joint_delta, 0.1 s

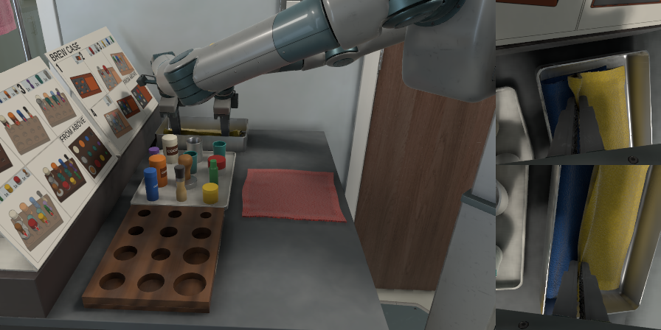R joints 61 -20 -77 39 35 -87 13, 682 150 43, 25 -23 -94, 69 -63 34, 5. L joints 58 30 -63 59 69 -65 -111, 792 267 43, 25 -23 -94, 69 -64 34, 5. Torso joints 795. Base. Camera -319 894 571, 68 -57 -46, -64 -77 1

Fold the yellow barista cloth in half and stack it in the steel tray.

R498501503495501505500498 L499496499491498503496497 B500500500
